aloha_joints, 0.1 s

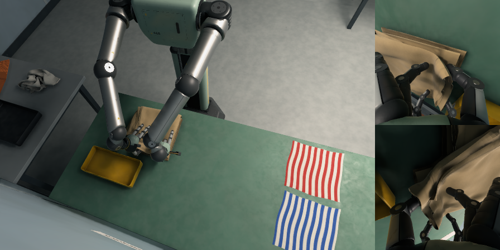R joints 83 -3 -138 38 -57 57 -37, 567 -74 58, -40 20 -89, -91 0 41, 35, tips 0 -28 144, 23 103 129, 0 25 146, -23 102 129. L joints 82 -6 -140 35 -56 59 -35, 565 54 57, -41 -20 -89, 91 0 -42, 33, tips 0 26 144, 23 -103 129, 0 -25 146, -23 -102 129. Torso joints 821. Base. Camera 983 436 1280, -43 -22 -88, -28 95 -10
[1.438, -0.097, -2.447, 0.618, -0.981, 1.038, -0.618, 0.26, 0.000, 0.026, 0.144, 0.023, -0.103, 0.129, 0.000, -0.025, 0.146, -0.023, -0.102, 0.129, 1.453, -0.045, -2.417, 0.662, -0.999, 0.998, -0.653, 0.28, 0.000, -0.028, 0.144, 0.023, 0.103, 0.129, 0.000, 0.025, 0.146, -0.023, 0.102, 0.129, 0.821, 0.000, 0.000, 0.000]

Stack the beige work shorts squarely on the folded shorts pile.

[1.429, -0.106, -2.463, 0.598, -0.968, 1.052, -0.614, 0.37, 0.000, 0.039, 0.146, 0.023, -0.103, 0.129, 0.000, -0.025, 0.147, -0.023, -0.102, 0.129, 1.446, -0.054, -2.430, 0.645, -0.991, 1.009, -0.652, 0.33, 0.000, -0.035, 0.146, 0.023, 0.103, 0.129, 0.000, 0.025, 0.146, -0.023, 0.102, 0.129, 0.820, 0.000, 0.000, 0.000]
